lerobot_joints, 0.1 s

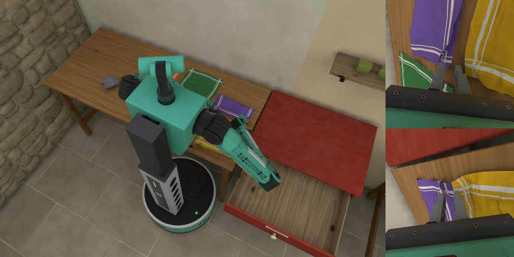R joints 0 51 -41 129 1 -68 152, 448 -264 834, 64 -1 -77, -77 1 -64, 17. L joints 52 14 -102 111 8 -94 12, 448 -37 831, 65 -2 -76, -76 0 -65, 19. Torso joints 716. Base. Camera -536 -533 2385, 43 29 -85, 51 -86 -4
{"right_j1.pos": -0.2, "right_j2.pos": 51.0, "right_j3.pos": -40.9, "right_j4.pos": 128.5, "right_j5.pos": 1.3, "right_j6.pos": -67.8, "right_j7.pos": 151.6, "right_grip.pos": 15, "left_j1.pos": 52.2, "left_j2.pos": 14.4, "left_j3.pos": -102.0, "left_j4.pos": 111.3, "left_j5.pos": 8.3, "left_j6.pos": -93.7, "left_j7.pos": 12.3, "left_grip.pos": 17, "t1.pos": 716.4, "forward.pos": 0.0, "left.pos": 0.0, "turn_left.pos": 0.0}

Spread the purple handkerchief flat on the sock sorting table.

{"right_j1.pos": 0.7, "right_j2.pos": 51.7, "right_j3.pos": -40.8, "right_j4.pos": 129.2, "right_j5.pos": 3.8, "right_j6.pos": -68.5, "right_j7.pos": 150.3, "right_grip.pos": 15, "left_j1.pos": 52.4, "left_j2.pos": 14.8, "left_j3.pos": -101.4, "left_j4.pos": 112.1, "left_j5.pos": 9.4, "left_j6.pos": -94.0, "left_j7.pos": 11.8, "left_grip.pos": 17, "t1.pos": 716.8, "forward.pos": 0.0, "left.pos": 0.0, "turn_left.pos": 0.0}
